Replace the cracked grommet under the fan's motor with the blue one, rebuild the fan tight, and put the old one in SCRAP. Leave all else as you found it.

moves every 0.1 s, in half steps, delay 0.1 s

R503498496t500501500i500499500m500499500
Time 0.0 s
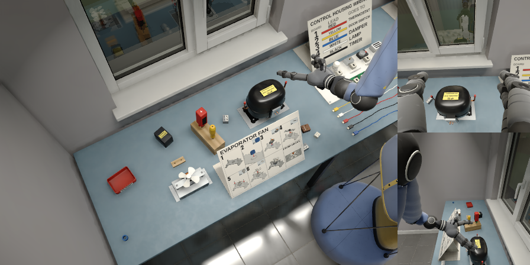C564 R591813481453547575588512547152t500408677i515590678m485590678e670688469

Rt500509500i500491500m500491500
Rt500512500i500488500m500488500
R501496497t500511500i500489500m500489500
Rt500509499i500490499m500490499
Rt500507500i500489500m500489500
Rt500506500i500489500m500489500
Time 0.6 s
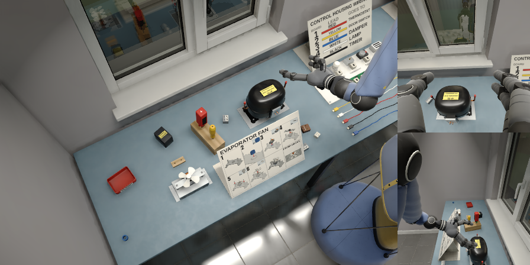C564 R591813481453547575588512547125t500424677i515572678m485572678e670688469

Rt500506500i500489500m500489500
Rt500507500i500489500m500489500
Rt500507500i500489500m500489500
Rt500508500i500489500m500489500
Rt500508500i500489500m500489500
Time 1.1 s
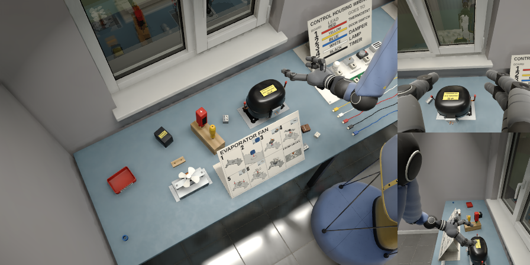C564 R591813481453547575588512547099t500434677i515556678m485556678e670688469

Rt500509500i500488500m500488500
Rt500509500i500488500m500488500
Rt500509500i500488500m500488500
Rt500509500i500488500m500488500
Rt500510500i500488500m500488500
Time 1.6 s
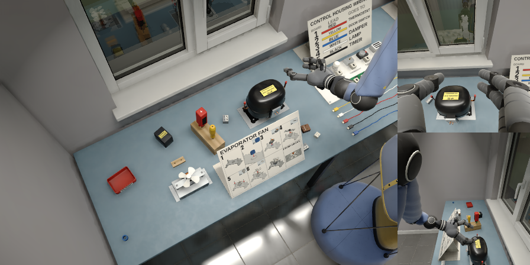C564 R591813481453547575588512547069t500447677i515539678m485539678e670688469

Rt500511500i500487500m500487500
Rt500512500i500488500m500488500
Rt500512500i500494500m500494500
Rt500513500i500496500m500496500
Rt500513500
